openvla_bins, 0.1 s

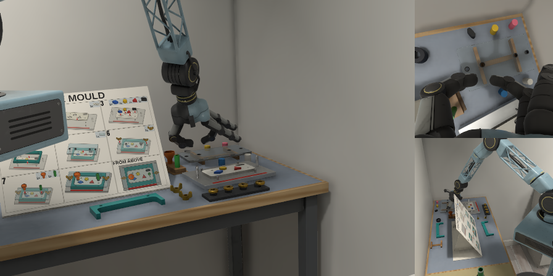R -31 17 1517, 16 74 65, 98 -21 0, 23, tips 0 -24 158, 30 122 160, 0 22 160, -30 124 158. Camera 1198, -5 -98 -21

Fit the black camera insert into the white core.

123 126 145 128 115 123 39 128 128 128 128 129 127 128 128 128 128 127 129
